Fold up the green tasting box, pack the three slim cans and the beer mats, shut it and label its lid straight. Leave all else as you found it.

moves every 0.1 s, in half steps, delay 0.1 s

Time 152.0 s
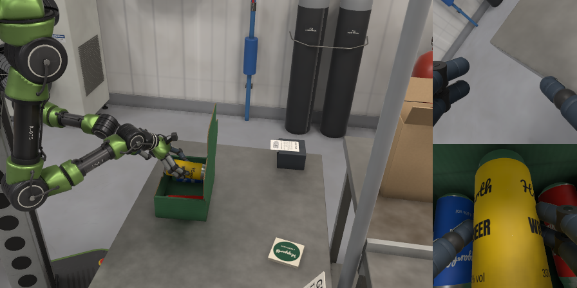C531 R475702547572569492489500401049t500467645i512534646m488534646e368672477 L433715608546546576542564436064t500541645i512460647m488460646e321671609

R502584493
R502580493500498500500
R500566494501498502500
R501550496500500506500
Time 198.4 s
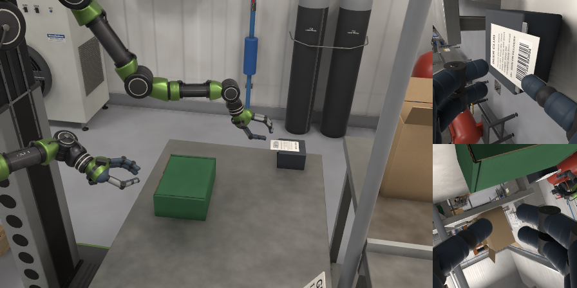C531 R437688517588538528482471594022t500480645i512519646m488519646e335639450 L554700608583555489446584508030t500524646i512477646m488477646e432644606

hold
hold
hold
hold
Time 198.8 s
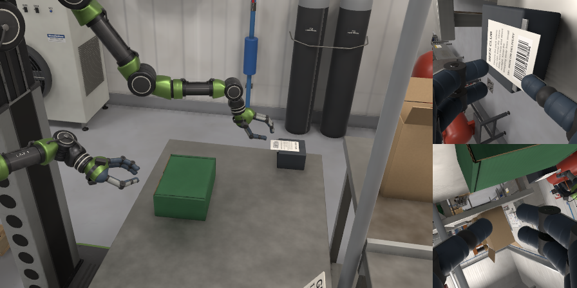C531 R436688517588538528482471594022t500480645i512519646m488519646e335639450 L554700608582556489444583506030t500524646i512477646m488477646e432643606

L508522499
L514542497
L514554497
L512546498
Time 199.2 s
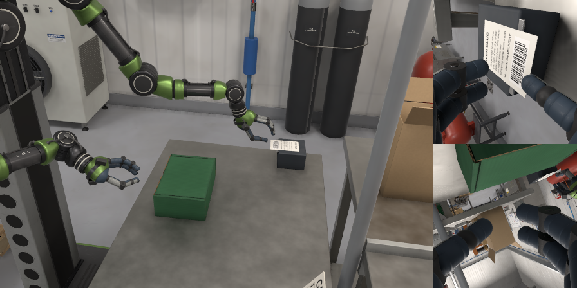C531 R436688517588538528482471594022t500480645i512519646m488519646e335640450 L556705608582556489444583507030t500524646i512477646m488477646e436641606

L516528497
L520512497
L526500496
L524498496t500496500i500503500m500504500
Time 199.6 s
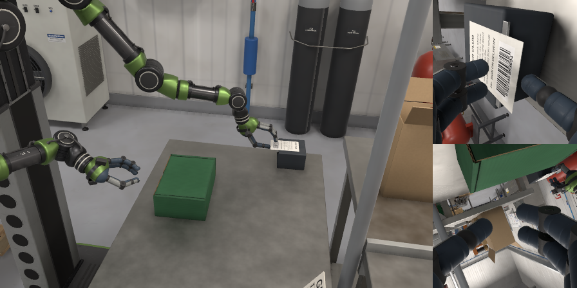C531 R436688517588538528482471594022t500480645i512519646m488519646e335639450 L558710607582556489445583507030t500524646i512477646m488477646e440638606

L514496497t500495500i500504500
L504494501t500495500m500504500
L494492502t500495500i500504500m500504500
L492490503t500495500i500504500m500504500
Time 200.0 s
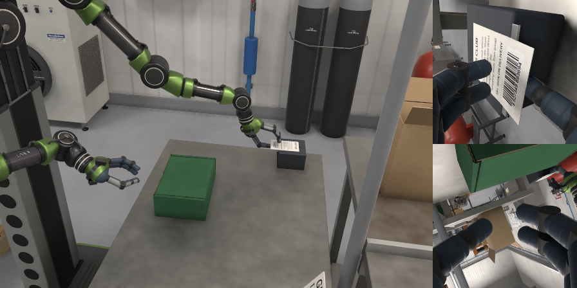C531 R436688517588538528482471594022t500480645i512519646m488519646e335639450 L562710607582556489444583507022t500520646i512480646m488481646e444635606

L490492501t500495500i500504500m500504500
L492492501t500495500i500504500m500504500
Lt500495500i500504500m500504500
Lt500495500i500504500m500504500
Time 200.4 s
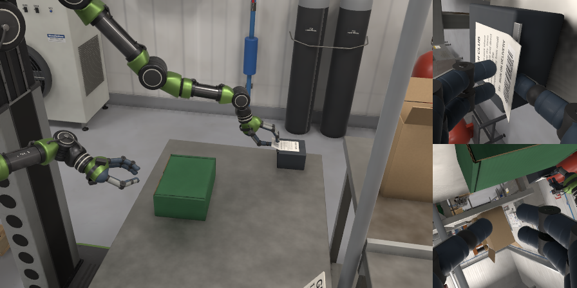C531 R436688517588538528482471594022t500480645i512519646m488519646e335639450 L560709607582556489444583507011t500513646i512485646m488485646e442637606

Lt500495500i500504500m500505500
Lt500495500i500504500m500505500
Lt500495500i500504500m500505500
Lt500497500i500504500m500505500
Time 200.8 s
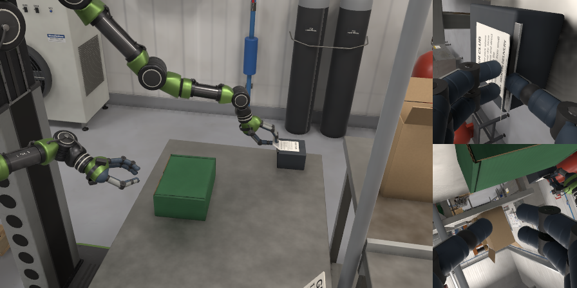C531 R436688517588538528482471594022t500480645i512519646m488519646e335639450 L561709607582556489444583507000t500507646i512489646m488490647e442637606

Li500504500m500501500
Lt500497499i500501500m500502499
Lt500494497i500502499m500504498
R503496495515510506500 L498492501t500491495i500505497m500507497
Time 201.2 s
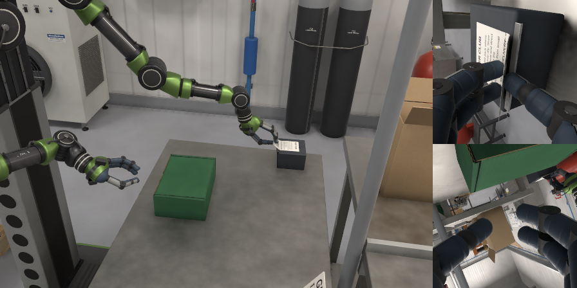C531 R436688517588538528482471594022t500480645i512519646m488519646e335639450 L560708607582556489444583507000t500507646i512491647m488491647e442637606

R509492489538530519500 L496484499t500490495i500506497
R516488484560550528500 L490472501m500507497
R516486486570562532500 L486462503
R517486488569566530500 L482454502m500507497
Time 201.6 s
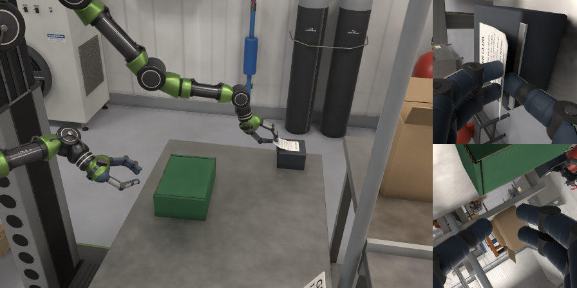C531 R438688515588541522499453589022t500480645i512519646m488519646e332641455 L560706607582556489444583507000t500505645i512491646m488492647e441638606

R518488492569568530500 L484444501t500493497i500506497
R521490493567570530500 L479438501
R523490494568570532500 L478428497501500497500
R528490495566568533500 L464426487503500495500
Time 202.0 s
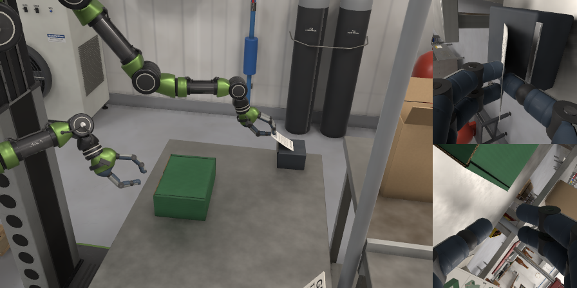C531 R442686513585553503546424547022t500480645i512519646m488519646e332647472 L557696607582556489444583507000t500505645i512491646m488492646e434642606

R533490497568568534500 L444430470502498493500
R537492498568566534500 L418446451503498489500
R542496499569564536500 L395464432504496486500
R546500497570562538500 L379480420503496484500
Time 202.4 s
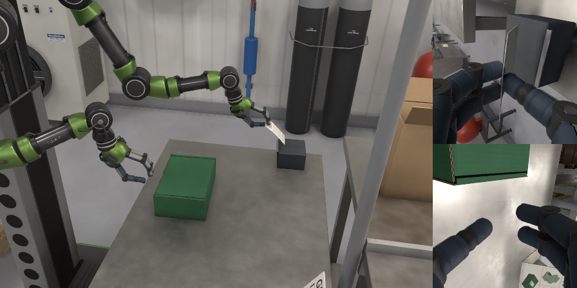C531 R448685512571570496569429490022t500480645i512519646m488519646e342653486 L547685602585552491448585507000t500505645i512491646m488492646e419650603

R548504499572562539500 L368490413501496485500
R553506501571560542500 L365496412500498487500
R559508506570558544500 L365500412500500487500
R568508513567556549500 L368500413500502487500
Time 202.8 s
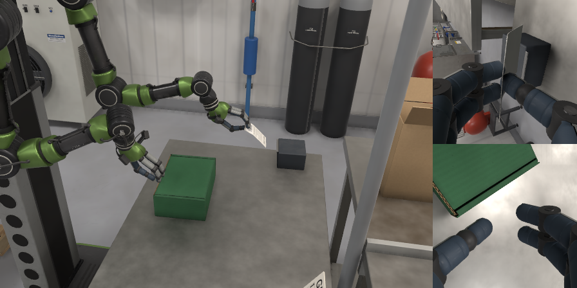C531 R455686512554584504570457443022t500480645i512519646m488519646e354655493 L527683589589546494454589507000t500505645i512491646m488492646e401655601

R571510523565556554500 L368500413499504485500
R572510533562556559500 L368498413497506486500
R573508543559554563500 L368500413498506488500
R571506548555552564500 L368502413499506490500
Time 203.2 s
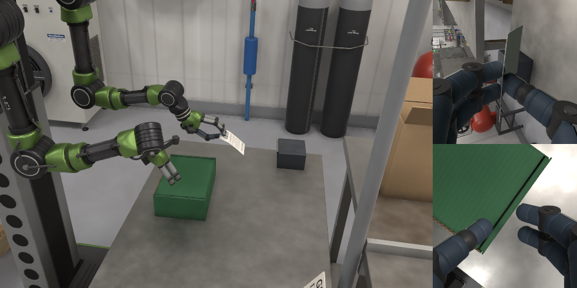C531 R469689517527592527546513412022t500480645i512519646m488519646e380655493 L501682571592538492463592508000t500505645i512491646m488492646e374655608

R568506551551550563500 L368508413499504492500
R552506542538540551500 L370518415496504495500
R529504524520524529500 L376532413491504499500
R509502509508510510500 L403532429490506501500
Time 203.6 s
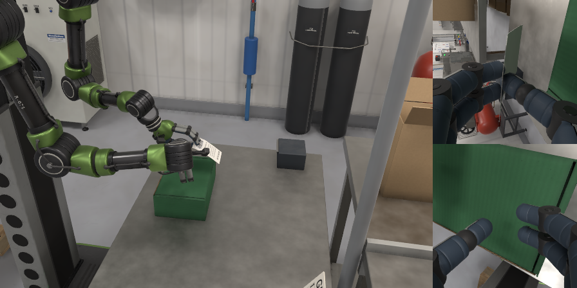C531 R479690525504587549510548413022t500480645i512519646m488519646e393652491 L478684555594534490467594508000t500505645i512491646m488492646e368653620

L443522456
hold
hold
hold
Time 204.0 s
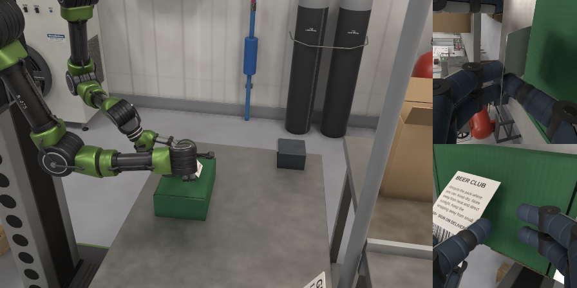C531 R480690526504586550507550414022t500480645i512519646m488519646e393652491 L468688548593534487466594505000t500505645i512491646m488492646e370652623

L498500501
L500510500
L501526497
L501540497501500502500
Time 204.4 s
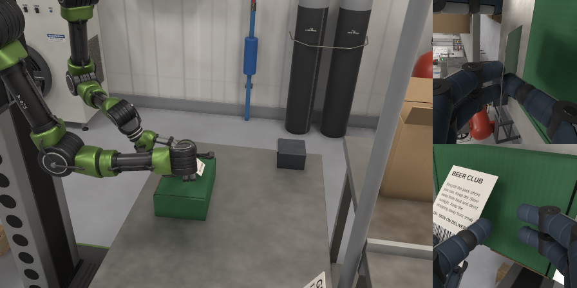C531 R480690526504586550507550414022t500480645i512519646m488519646e393652491 L468688548593534486466594505000t500505645i512491646m488492646e369652623

L495540497501500504500
L487536500500500506500
L482532502501500508500
L480532503501500510500
